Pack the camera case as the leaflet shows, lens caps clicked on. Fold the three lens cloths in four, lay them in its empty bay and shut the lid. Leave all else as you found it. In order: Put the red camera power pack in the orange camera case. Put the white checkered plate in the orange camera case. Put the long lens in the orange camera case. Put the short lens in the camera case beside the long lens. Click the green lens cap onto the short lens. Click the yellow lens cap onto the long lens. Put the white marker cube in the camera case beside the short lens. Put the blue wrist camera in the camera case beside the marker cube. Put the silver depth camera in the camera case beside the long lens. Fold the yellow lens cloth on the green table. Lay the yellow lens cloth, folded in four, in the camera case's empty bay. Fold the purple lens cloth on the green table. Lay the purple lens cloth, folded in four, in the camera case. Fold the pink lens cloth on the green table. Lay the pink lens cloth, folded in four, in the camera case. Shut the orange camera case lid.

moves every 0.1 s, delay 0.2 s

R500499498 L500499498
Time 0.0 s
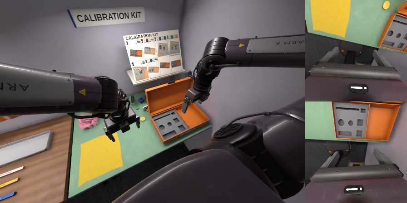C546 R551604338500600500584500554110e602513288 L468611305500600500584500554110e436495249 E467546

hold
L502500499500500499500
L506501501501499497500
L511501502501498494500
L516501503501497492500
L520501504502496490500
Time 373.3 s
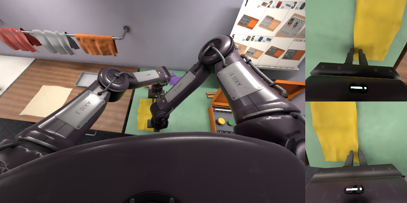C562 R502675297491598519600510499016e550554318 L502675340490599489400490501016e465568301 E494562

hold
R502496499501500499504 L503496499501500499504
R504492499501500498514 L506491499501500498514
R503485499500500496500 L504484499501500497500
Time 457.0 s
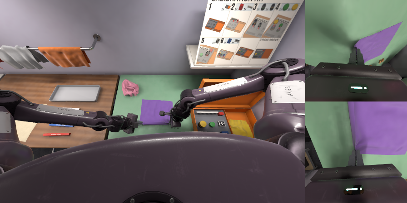C562 R528672299490599500502500600002e598561303 L479672300550583526525458587002e385565279 E494562

R500512500 L501504498
R500507500
R500502499
hold
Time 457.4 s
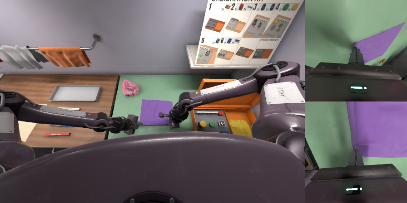C562 R528677299491600500502500600002e596564304 L480674299550583526525458587002e386567280 E494562

L500499499
R500500500500499500522 L500499499501500500512
hold
hold
hold
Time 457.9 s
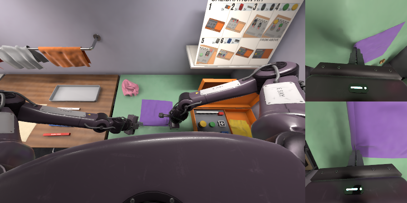C562 R528677299490600500501500600002e596564304 L480674299550583527525457587002e386567280 E494562

hold
hold
hold
hold
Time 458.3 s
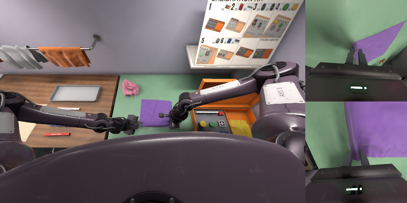C562 R528677299491600500501500600024e596564304 L480674299549583527525457587014e386567279 E494562

R500490498500501500500 L491495494499500499504e490498488
R500481497500501500512 L483489490499500499516e480494476
R499478497 L485482491e482490478
R500479498 L493477495e488487486
R501479500 L497475498e489488486
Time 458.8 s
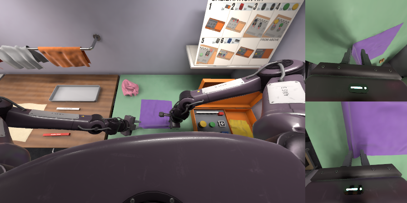C562 R528672298490600500502500600025e597562303 L475670296550583526525458587030e382566274 E494562

R501481502 L498477499e489493483
R501488500 L499486499
hold
hold
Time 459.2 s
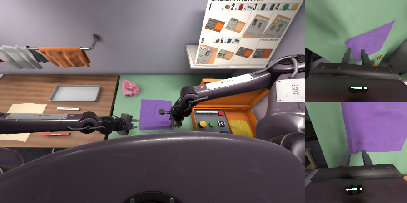C562 R528664299490600500502500600036e599557303 L473661296550582526525458587030e376561266 E494562

L500499499
hold
R500499500 L500499499499498500500
R500497502 L500497503493489499500
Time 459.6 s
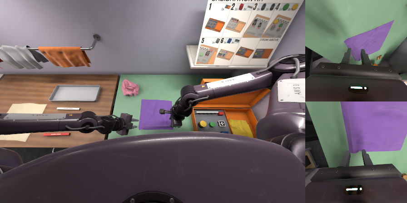C562 R528663299490600500502500600036e600557303 L473660296550583526525458587030e376561266 E494562

R500495505 L499493508487480498500
R501494507 L499492510484477497500
R501494507 L499492509483476497500
R500494507 L499492509483475497500
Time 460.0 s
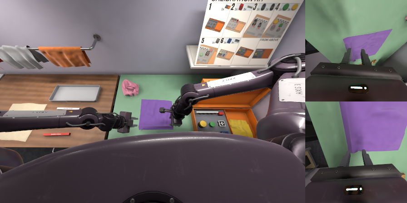C562 R528662300491600500502500600036e600556303 L473658298547585525505469595030e376560267 E494562

R500493506 L498492509484475497500
R500493506 L498492509484475497500
R500494506 L499492508483475497500
R501494507 L499492508483476497500
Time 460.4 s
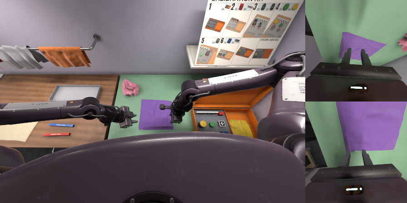C562 R528659304490600500502500600036e600555303 L472655302543588519468495595030e377559270 E494562

R501494507 L500492509484476497500e505495510
R500495507501501502500 L501494509485474498500
R500496507501500503500 L503497509486473500500
R500496507500500503500 L505499508487472501500
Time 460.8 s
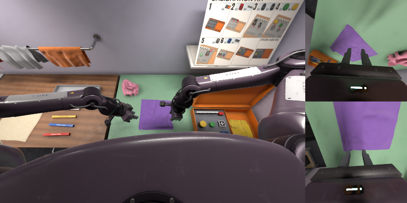C562 R528657307490600500502500600036e601553302 L472652307541590513436518575030e379558273 E494562

R500496507500500503500e502494498 L506498508488472501500
R500496507e502496499 L504498508487472501500
R499496507500500502500e503499498 L504499508487472501500
R499496507500500503500e504498497 L504499508487472501500
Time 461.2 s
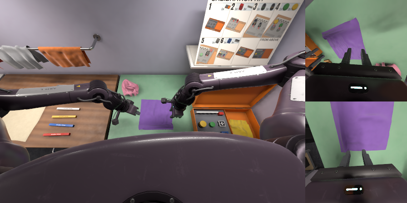C562 R528655310486599500502500600036e603551301 L474651311535593510412529537030e383559278 E494562

R500496507500500503500 L505498508487472501500
R500496507500500503500 L505498507487472501500
R499496507501500503503 L505498507488472501508
R498497506 L506499508489471501500e513504511
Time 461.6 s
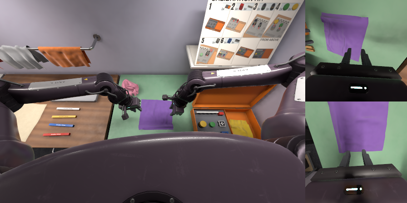C562 R528654314482598500502500600036e605550299 L476651315531595505405531491030e389560284 E494562

R498497506 L506500507491469502500e513503511
R498498507 L507500507492469502500
R498498507 L507500507492468502500
R498498507 L507500507491468502500
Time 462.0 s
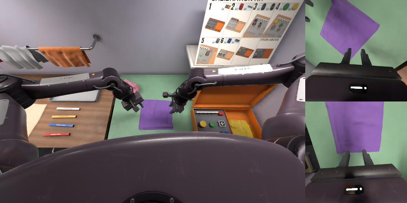C562 R527653318480598501502499600039e605550299 L479651319526596503423523441038e395563289 E494562

R498497507 L507500506491468502500
R498497507 L507500506492468502500
R498498507 L507500506492468502500
R497498507 L507500507492469502500
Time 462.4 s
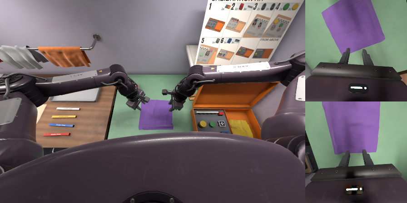C562 R527652321480598501502499600039e604550299 L482651322522597502454512412038e399565292 E494562

R498498506 L507500506492471501500e515503508
R499498504 L504500503495482501500
hold
L500499499500499500500
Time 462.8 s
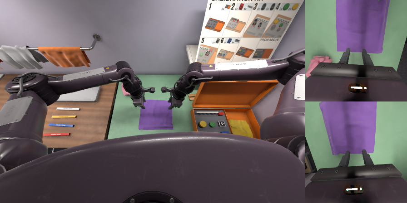C562 R526651324480598501502500600039e602550300 L485651325520598500496500400038e405568295 E494562

hold
hold
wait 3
L498499498
hold
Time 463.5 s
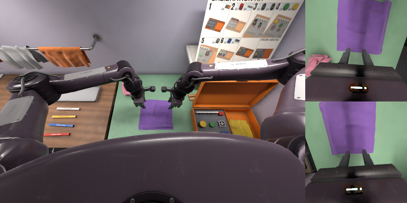C562 R526651324480598501502499600039e602549301 L485651325519598500499500400038e406568295 E494562

hold
hold
R499509494500501500500 L499509496500501500500
R499519489 L499519492
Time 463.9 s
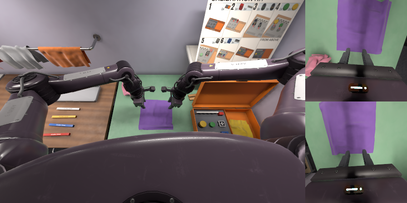C562 R526651324480598501502499600039e602549301 L485651325519598500499500400038e406568295 E494562

R499523486500502500500 L499523490500502500500
R499522487 L499523489501502499500
R499521487500501500500e493509504 L499522490501502499500
R499521487500502500500e495509503 L498522490500502500500
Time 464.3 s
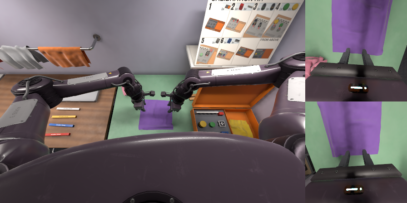C562 R526659320480598501504500600039e602553301 L484659322519598499496500400038e406571294 E494562

R499522487500502500500 L498522490500502500500
R500523487 L498523491
R500523492500501500500 L499524494
R500522497 L500522498
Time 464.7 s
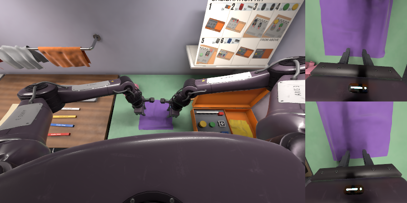C562 R526669315480598501506500600039e600558302 L484669318520598499493500400038e406576292 E494562

R500514499 L500514499
L499504499
R499499499500500500497
R499499499500500500508
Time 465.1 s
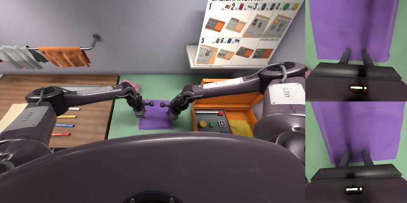C562 R526677314480598501507500600039e598563302 L484677317520598499493500400038e407580291 E494562

hold
hold
hold
hold
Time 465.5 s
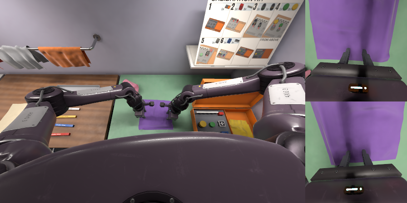C562 R526677314480598501507500600037e598563302 L484677317520598499493500400038e407580291 E494562

hold
hold
hold
R499499499
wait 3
L500500499
R500501499 L500501499
R500503499 L499502499
R500503499 L499502499
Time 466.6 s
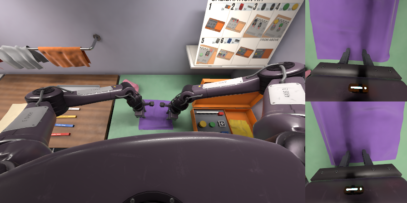C562 R525677314480598501507500600037e598563302 L484677317520598499493500400038e407580291 E494562

R500503499 L499503499
hold
R500503499500500500492 L499502499500501500490
R500502499 L499502499500501500490
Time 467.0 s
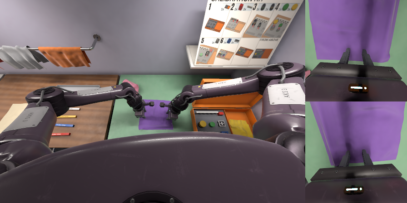C562 R525678314480598501507500600037e598564303 L484678317520598499493500400038e407580291 E494562

L499502499500500500490
hold
hold
R500502499
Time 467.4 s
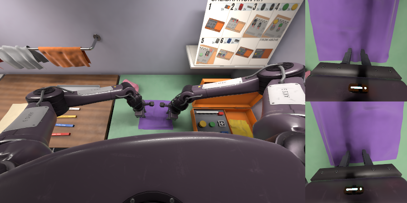C562 R525678314480598501507500600035e598564303 L484678317520598499493500400028e407580291 E494562

R500502499500500499492 L499501499500500500493
hold
R500502499500500500500 L499502499
L499502499501500500504
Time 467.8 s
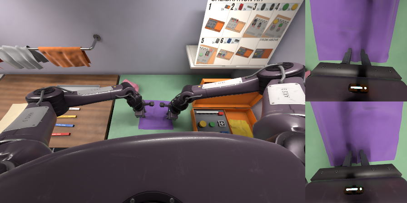C562 R525678314480598501507500600022e598564303 L484678317520598499493500400028e407580291 E494562

hold
L499502499500500500500
R500502499500500500492 L499502499500500500492
hold
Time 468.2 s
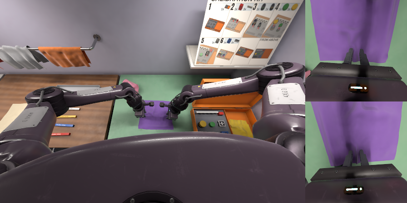C562 R525678314480598501507500600022e598564303 L484678317520598499493501400021e407580291 E494562

L499502499500500500490
hold
hold
L499502499500500500503
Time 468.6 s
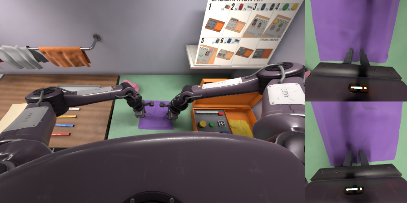C562 R525678314480598501507500600018e598564303 L484678317520598499493500400021e407580291 E494562

R500502499500500500494 L499502499500500500496
hold
hold
hold
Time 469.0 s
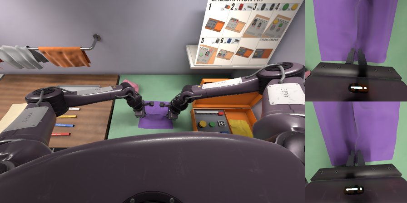C562 R525678314480598502507500600007e598564303 L484678317521598499493500400014e407580291 E494562

hold
hold
R500502499500500500495
hold
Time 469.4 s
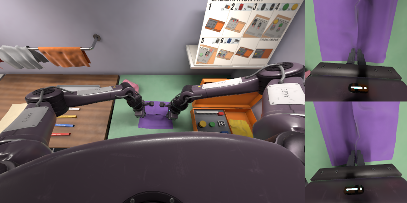C562 R525678314480598502507500600006e598564303 L484678317521598499493500400008e407580291 E494562

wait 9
R501503498
L499503499
hold
R500502499 L499502499
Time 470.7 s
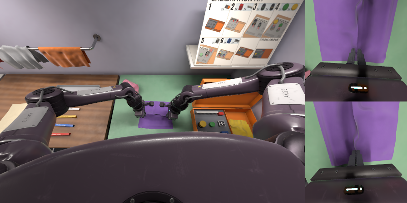C562 R525678314480598502507500600002e598564303 L484678317521598499493500400008e407580291 E494562

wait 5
R501503498
hold
hold
R500502499
hold
L499503499
hold
R501503498 L499502499
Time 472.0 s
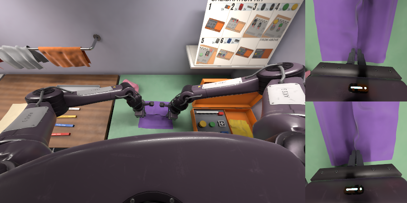C562 R525678314480598502507500600002e598564303 L484678317521598499493500400008e407581291 E494562

hold
hold
R500502499
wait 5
R501503498
hold
hold
R500502499
L499503499
hold
L499502499
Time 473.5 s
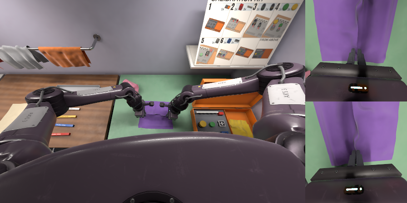C562 R525678314480598502507500600002e598564303 L484678317521598499493500400008e407580291 E494562

R501503499
hold
hold
R500502498
hold
hold
hold
hold
R501503499
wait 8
L500500499
hold
L500500500
hold
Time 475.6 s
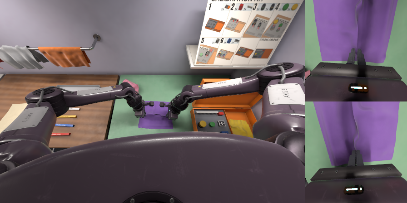C562 R525678314480598502507500600002e598564302 L484677317521598499493500400007e407580291 E494562

L500500499500500500495
hold
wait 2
L500500499500500500510
hold
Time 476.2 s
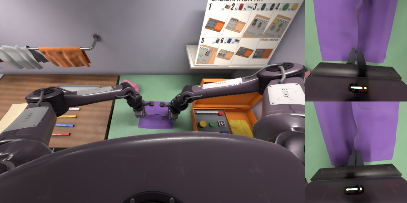C562 R525678314480598502507500600002e598564302 L484677317521598499493500400003e407581291 E494562

hold
hold
hold
hold
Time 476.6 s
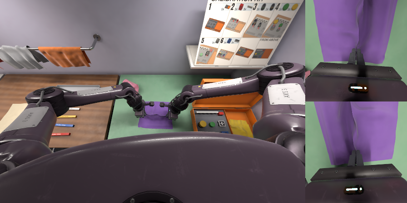C562 R525678314480598502507500600002e598564302 L484678317520598499493500400010e407581291 E494562

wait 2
L500499500500500500494
L500499500500500500494
L500500500500500500493
hold
L499500499500500500495
hold
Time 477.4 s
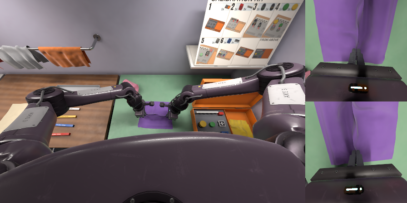C562 R525678314480598502507500600002e598564302 L484677317520598499493500400003e407581291 E494562

L500500499
L500500499
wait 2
R501491498 L499490499
R501480499 L498480499
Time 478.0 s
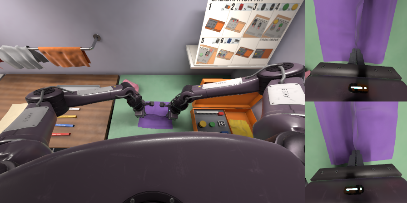C562 R525678314480598502507500600002e598564302 L484677317520598499493500400002e407581291 E494562

R500473500500500499500 L499475499501500501500
R501473498499500499500 L499474498
R500473498 L499473499
R500474499 L499474499
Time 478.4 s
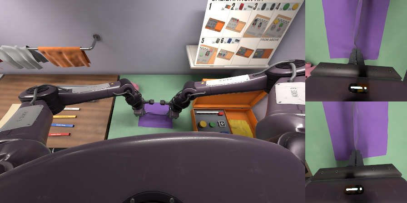C562 R525669314480598501507500600002e600560301 L484669317520598499493501400002e405578291 E494562

R498477497500502500500e501488500 L498476499499502500500
R495479495500504500500 L495479499499504500500
R493480493500504500500 L494480499500504500500
R493480493500504500500 L494481499500504500500
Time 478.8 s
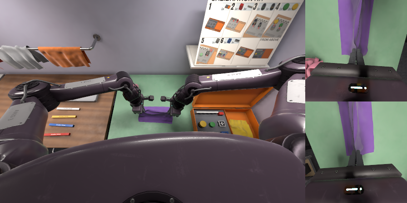C562 R525658313480598501509500600002e603555300 L483658317520598498491500400002e403573292 E494562

R494480492500504499500 L495480499500504500500e496486502
R494481493500504499500 L495481499500504500500e496482503
R496489496 L496489499e498489502
L498497499500501500500e500496501
